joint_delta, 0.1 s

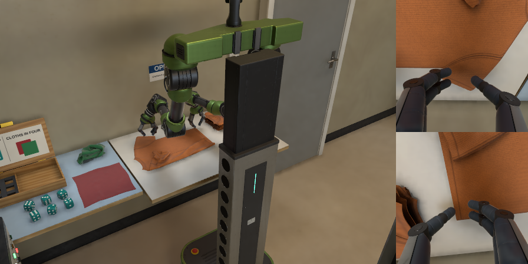R joints -17 22 70 -39 -103 -75, 577 -144 870, 2 0 -100, 6 100 0, 23, tips 0 -21 145, 12 19 147, -12 19 146. L joints -13 20 73 -41 -89 -80, 627 177 881, 18 -2 -98, 10 99 0, 35, tips 0 25 144, 12 -27 146, -12 -27 146. Torso joints 715. Base. Camera -1080 842 1981, 73 -44 -52, -52 -85 -1

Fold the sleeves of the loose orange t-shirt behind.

R508551414511507548502t500500500i500501500m500501500 L512550414504521555494t500496500i500505500m500504500 B500500500
